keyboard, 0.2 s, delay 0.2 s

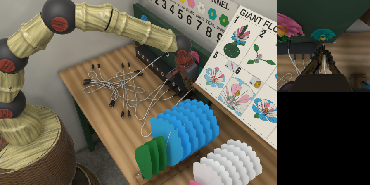R 211 792 820, 30 93 20, 55 0 -84, 10. Camera 919, -3 71 71, 100 4 0

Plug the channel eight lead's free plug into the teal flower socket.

> d4 r1 w3 x2
